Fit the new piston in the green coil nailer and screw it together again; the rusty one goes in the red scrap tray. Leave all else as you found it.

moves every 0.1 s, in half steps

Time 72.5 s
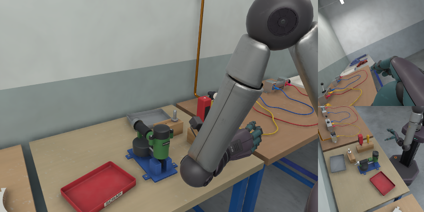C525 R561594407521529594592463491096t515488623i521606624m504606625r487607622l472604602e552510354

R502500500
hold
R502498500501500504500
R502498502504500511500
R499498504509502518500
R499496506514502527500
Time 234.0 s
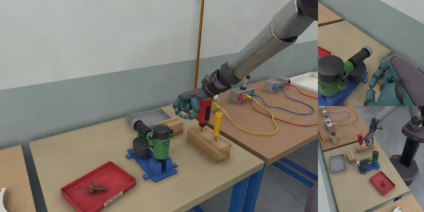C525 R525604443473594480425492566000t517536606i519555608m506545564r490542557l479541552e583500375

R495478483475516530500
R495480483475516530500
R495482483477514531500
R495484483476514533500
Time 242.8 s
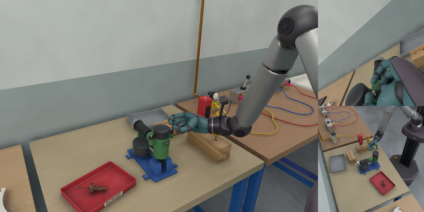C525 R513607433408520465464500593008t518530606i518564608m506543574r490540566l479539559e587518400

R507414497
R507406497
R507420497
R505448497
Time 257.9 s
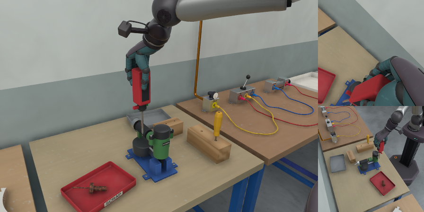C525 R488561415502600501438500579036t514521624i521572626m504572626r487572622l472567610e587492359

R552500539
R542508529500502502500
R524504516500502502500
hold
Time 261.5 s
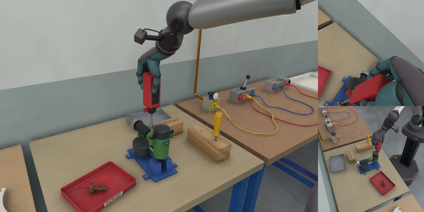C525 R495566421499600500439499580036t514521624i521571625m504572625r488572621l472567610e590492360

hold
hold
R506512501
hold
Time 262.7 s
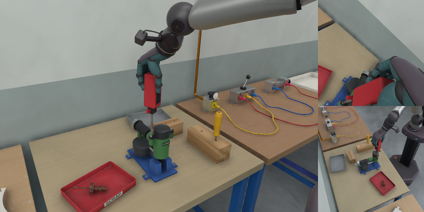C525 R495566420499600501438499579034t501519622i521565624m505572625r489577622l472567610e591492360

Rt522541487i498488497m499489497r500492498
Rt524541487i499489497r500493499
Rt525540487r499493499
Rt526539488i499489497
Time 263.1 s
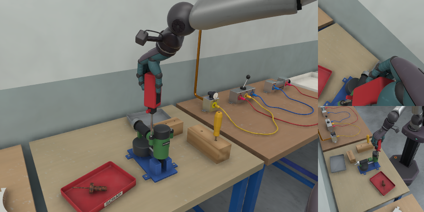C525 R495566421499600501438499578035t502519623i521566624m505572625r488577622l472567610e591492360

Rt527539488m499490498
Rt527538488i499490497r499494499
hold
R504512501
Rt525537488
hold
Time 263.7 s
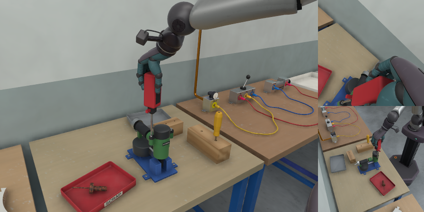C525 R495566421499600501437499578036t505519623i522567625m505573625r488577622l472567610e591492361

hold
Rt525538487i498487496m498489497
hold
hold
hold
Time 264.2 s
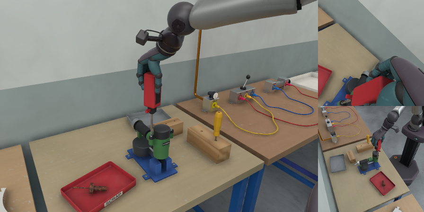C525 R495566421499600501437499578036t505519623i521567625m504573625r487577621l472567610e591492361

hold
R506510501498492500500t524535489i498489497m499490497
R506508499498476500500t523532491i498490497m499491497
R506504499498464500500t522530492i499491498m499491498
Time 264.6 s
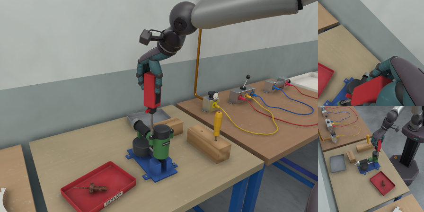C525 R496566421500600500430499572036t509519624i520569625m503572625r487575621l472567610e592492361

R506502499500460500500t520528493i499491498m499492498r500496499
R504500499500462500500t517526494
R505500497500466500500t514525494m500493499r500497500
R503496496500472500500t512524494r500498500
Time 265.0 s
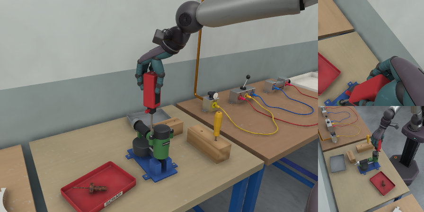C525 R496566421500600500416500554037t517520624i520572626m503572625r487573621l472567610e595493365

R505490497500480500500t510523494
R502480498500488500500m500494498r501498500
R502466498500494500500t507522495
R502444498t505521495i500486497
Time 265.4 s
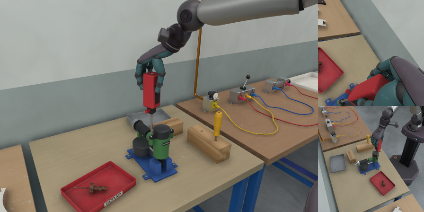C525 R496565421501600500412501547036t521521625i520573626m503571626r488571621l472567610e597493367

R502424498t497521495i501487497m501494498r500498500
R507440497500500500500t492520495i501486497
hold
hold
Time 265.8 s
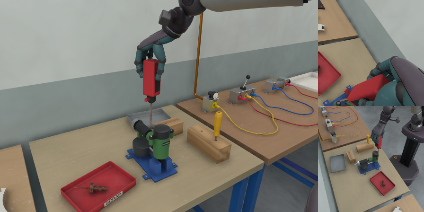C525 R496556421500600500412499547036t518521625i521573626m503572626r488571622l472567610e598492365

Rt500520495r500497499
hold
hold
R502496498
Rt501520495
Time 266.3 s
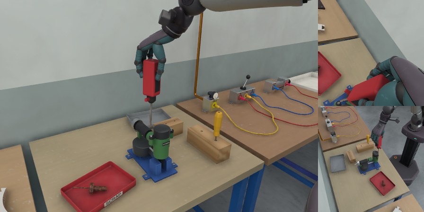C525 R496556421500600500412500547037t518521625i521573626m503572626r487571621l472567610e598493366

R503496496
R503498496
Rt502521495r500498500
hold
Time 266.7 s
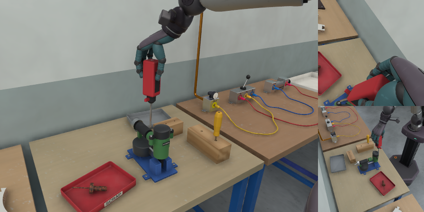C525 R496556420500600500412500547036t519521625i521573626m503572626r487571621l472567610e598492365

hold
R522496514502512498500t502532489i500481495m501491497r500496499
R542496527502524498500t503543482i499474492m501488496r501495499
R558496540505534497500t503543481r501494499
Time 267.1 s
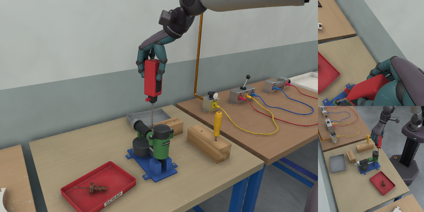C525 R498556422500600501414500552035t521522624i520573626m504571626r487569621l472567610e598492364

R566496545505538497500t502544481i500471491m500486495l500499500
R566498545505540497500t501542481r500495499
R560502542505538497500t499540483i500472491
R547512532505528497500t499537485i499475492m501488496
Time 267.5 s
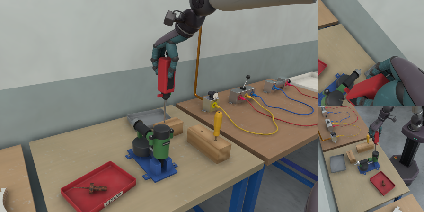C525 R509556429502600503428500569034t523523624i521573626m503571625r488568621l472566610e600490359

R533522522504518499500t498534488i499477494m501489497r500496499
R518520511502508498500t497532489i501478494m501490497
Rt497530490m501491497
Rt496529491i500479495r501497499
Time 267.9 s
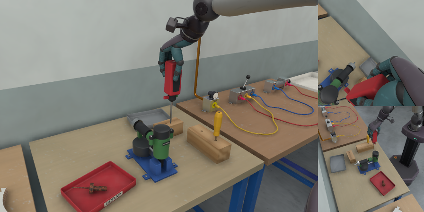C525 R513559432504600504433500574035t522522624i521573626m503571626r487568621l472566610e600490358

Rt496528491i500480495
Rt497527492m500492497
Ri500481496r500497499
R502502498t498529491i499481495
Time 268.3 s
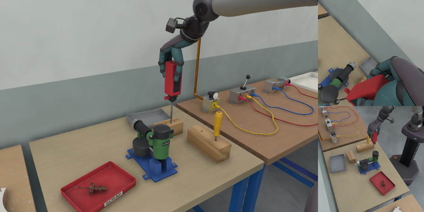C525 R513559432504600504433500574035t521521625i521573626m503571626r488568621l472566610e600490358

R504510499t498530491
R504518499
R504520501
R504520501
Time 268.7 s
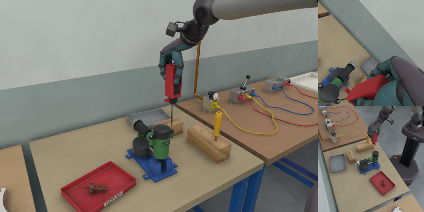C525 R513562432504600504433500574035t521521625i520573626m503570626r488568621l472566610e599490358

R504518501t498531490i501480495
R504516499
R504514499
R502512498
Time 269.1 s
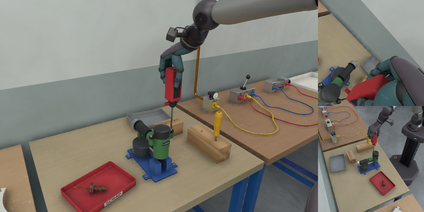C525 R513565432504600504433499574035t521521625i521573626m503570625r488568621l472566610e599490359

hold
hold
hold
hold
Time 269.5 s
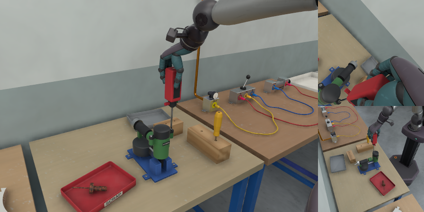C525 R513565432503600504433499574035t521521625i521573626m503571625r488568621l472566610e599490359

Rt498532489i500479494m501491497
hold
hold
Rt499535488i499479494
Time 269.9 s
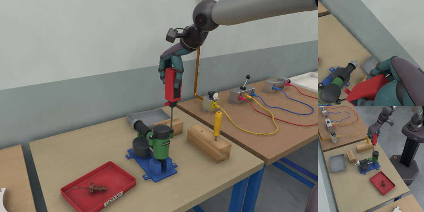C525 R513565432503600504433499574035t520521625i521572626m503570625r488569621l472566610e599490359

R504512501t500536487
Ri499478494
Rt500536487m501490497
Rt500536487r501496499
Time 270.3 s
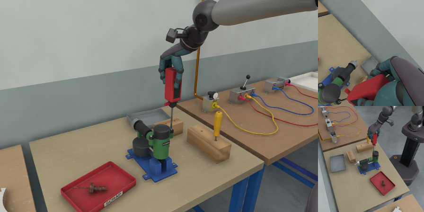C525 R513565432503600504433499574035t520521624i520572626m503571625r488569621l472566610e599490359

hold
R504512499
hold
hold
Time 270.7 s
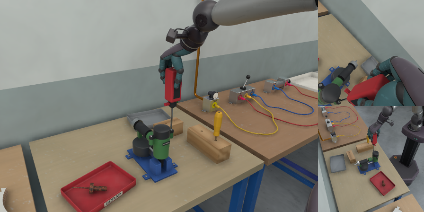C525 R513565432503600504433499574035t520521624i520572626m504571625r488569621l472566610e599490359

hold
hold
R504512501t500535488
hold
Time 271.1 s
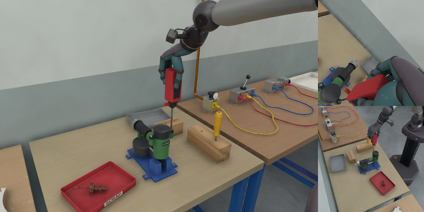C525 R513565432503600504433499574035t520521624i520572626m504571625r488569621l472566610e599490359

hold
hold
hold
R504512499t500534488i500479494m500491497r500497499
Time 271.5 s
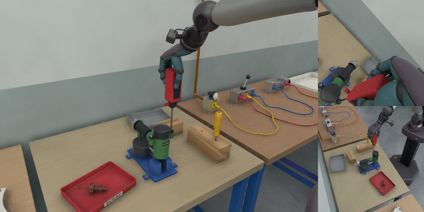C525 R513566432503600504433499574035t520521624i520572626m504570625r488569621l472566610e599490359

hold
hold
Rt500535488i500478494
R504512501
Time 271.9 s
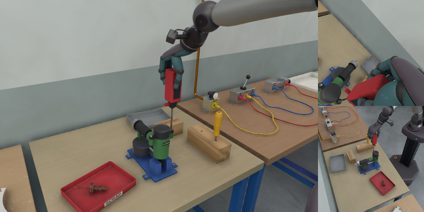C525 R513566432503600504433499574035t521521624i520572626m503570625r488568621l472566610e599490359

hold
hold
hold
hold
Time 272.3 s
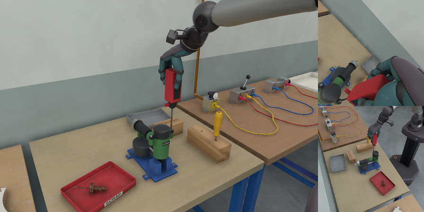C525 R513566432503600504433499574035t520521624i520572626m503571625r488569621l472566610e599490359

hold
hold
hold
Rt510536488i500482495m500490498r500494499
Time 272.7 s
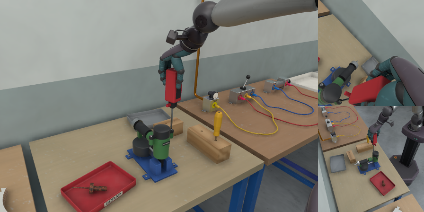C525 R513566432503600504432499573036t510519624i521568625m504571625r488573622l472566610e599490359

Rt515537488i500486496m500491498r500494499
Rt520538488i499490497
R506510503t521536489m499492498
Rt521535489r500494499
R506512503i499490497m499493498
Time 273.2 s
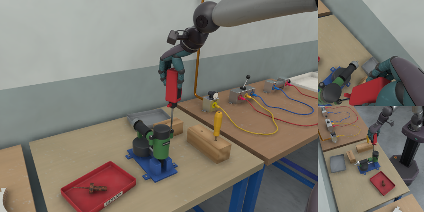C525 R513566432503600505431499573036t509518624i521567625m504571625r488574622l472566610e599490359

hold
Rt520536489
Rt521537488i499488497m499492498
Rt521538487m499491498
Ri498487497
Rr499494498
hold
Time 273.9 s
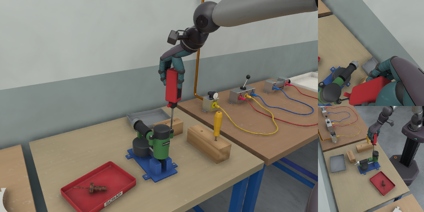C525 R513566432504600505431499572036t510518624i521568625m504572625r488574622l472566610e599490359

Rt520537488i499488497
hold
hold
Rt520536488m499492498r500495499
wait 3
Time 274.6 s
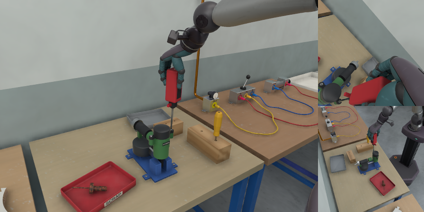C525 R513566432503600505431499572036t510519624i521568625m503572625r487574621l472566610e599490359

R506510501498490500500t519534489
R506508499498474500500t518532491i498489497e519504521
R506506499498462500500t517530492i498490498
R506502499500458500500t515529492m500493498
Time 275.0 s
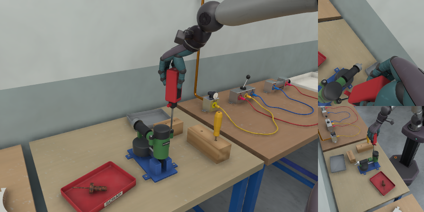C525 R513566432503600505421499561037t515519624i520570626m502571625r487572621l472566610e602491362

R504502499500456500500t513527493m500494499
R504500499500458500500i500488497
R504496499498466500500t508525494i500486497r500498500
R504492499498474500500t506523494r500500501
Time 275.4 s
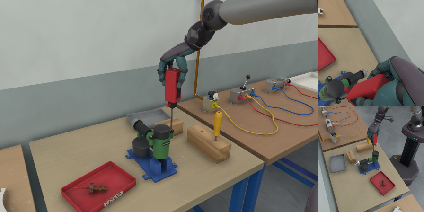C525 R513566432502600505409500541035t523522624i519573626m502571626r487570620l472566610e606492367

R503482496500484500500
R503470496500490500500i500484496r500499501
R503446496t501521494
R503432496
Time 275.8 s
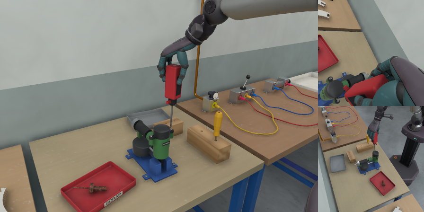C525 R514561432502600505406500535034t527523624i518574626m502570626r487569622l472566610e607493368

R502444498t496520495r500498500
hold
R502486498t495520495i501483496m501496498r500498499
hold
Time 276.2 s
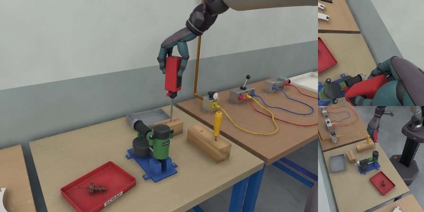C525 R514556432502600505406500535034t526522624i518574626m502570626r487567621l472566610e607492367

Rt495520495r500498500
Rr501499500
R512506512500502500500t496531489i501478494m501492497r501497500
R534518538502510500500t498540484i501473492m501489496r501495499
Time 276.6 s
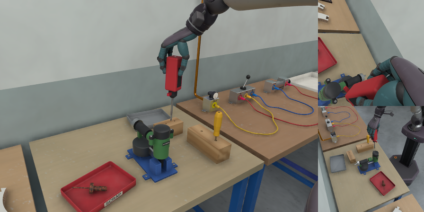C525 R514556433502600505407500536035t523522624i519573626m503570626r488567621l472566610e607492367

R558534564502516500500t498541483
R575544585504522499500i501472491m501488496l500499500
R584552597504526499500t497539484i501473492m501489496
R587554599505526497500t497537486i501474493m501490497
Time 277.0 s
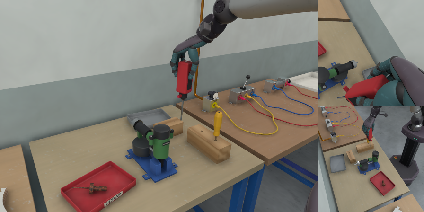C525 R524562444503600506411500545034t524523624i520573626m503570626r488567622l472566610e609493369

R589554600505528497500t496534488i500477494m501491497e516518539
R589552600505528497500t495531489i500479494r500496499e515520543
R588554597504528499500t494527492i500481495m500492498e511522542
R582556592504528499500t494524493i500482496m500493498r500497499e503522541
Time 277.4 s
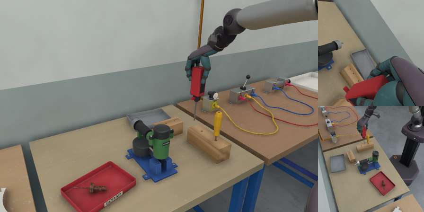C525 R540573463506600508420500560035t522522625i520573626m503570626r488567622l472565610e612496376

R570560578504524499500
R552562557m501494498
R533550534
R518532515t497528492m501493498
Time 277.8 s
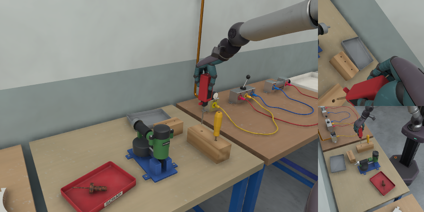C525 R548582472507599508426500567036t520521625i520572626m503571626r488568622l472565610e612500382

Rt498530491i501481495
R502500498t498531490m501492497r500495499
hold
hold
hold
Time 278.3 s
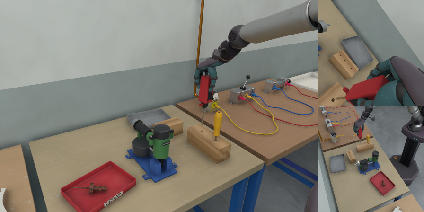C525 R549584473507599509426499567036t520521625i521572626m503571626r487568622l472565610e612501383

hold
R501496496
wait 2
R499514494500500498500
R497530491501500496500
R495540491
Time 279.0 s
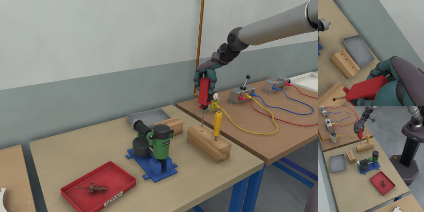C525 R549587473508599509426500567036t520521625i521572626m504571626r487568622l472565610e612501383

R497538493
R499536496
R503538496
R502550498
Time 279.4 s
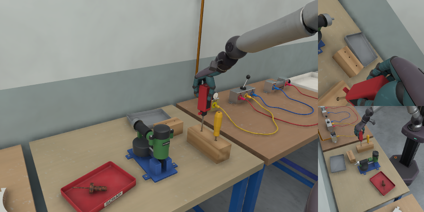C525 R548594472509599509426501567036t520521625i521572626m504571626r487568622l472565610e611502385

R500558498
R500564498
R501562496
R503542496
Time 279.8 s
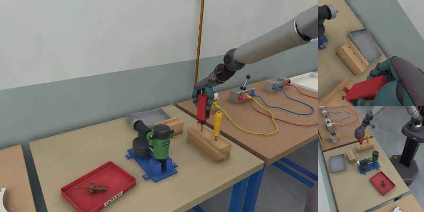C525 R548604472509599509426501567036t520521625i521572626m504571626r487568622l472565610e609505390

hold
R501504496
Rt499531490m500492498r501494498
hold
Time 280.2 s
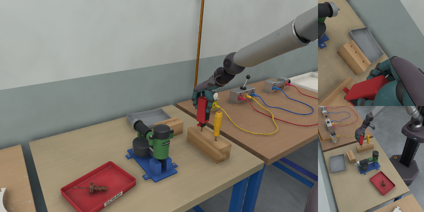C525 R548606472509599509426500567036t520521625i521572626m503571626r488568622l472565610e609506391

hold
R502498498t499516497i500490498m500496499r500497499
Rt499500500i500499500m501500500r499500500
Rt500498500i500502500m500502500r500503500l500502500
Rt500497500i500505500m500505500r500505500l500505500
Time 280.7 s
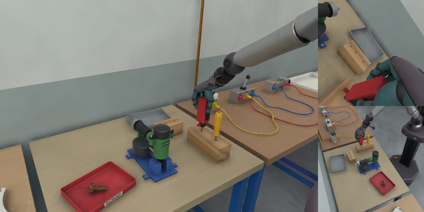C525 R548606472509599509426500567039t521518625i521573626m504571626r487569622l472566610e609506391

Rt498492499i500510499m500511499r500511500l499516500
Rt496492499m500509499r500511500l500513500
Rt496496499i500504499m501505499r500507500l501511499
Rt496500500i500499500
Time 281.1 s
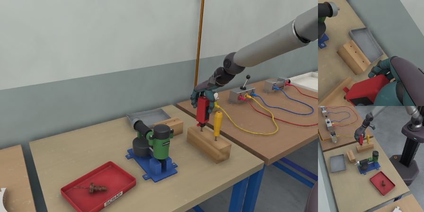C525 R548606472509599509426501567056t518511624i521582625m503581625r488580622l472580610e609506391

R500482498t498491500i500509500m500510500r500512500l500512498
R500454498t499488500i500512500m500512500r500513500l500513498
R500424498t499490500
R500404498
